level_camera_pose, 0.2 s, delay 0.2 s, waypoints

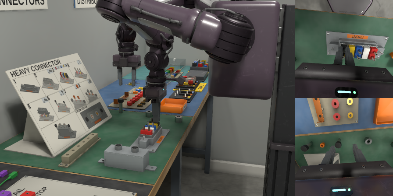R -88 333 1474, 0 100 0, 96 0 -29, 47. L 31 398 1190, 0 100 0, -29 0 -96, 7. Base. Camera 464, 0 26 97, 100 0 0
R478583618500600500596500471047 L508600547500600500471500404007 B500500500

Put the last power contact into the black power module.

R478583618501600500596499471047 L508600547500600500471500404015
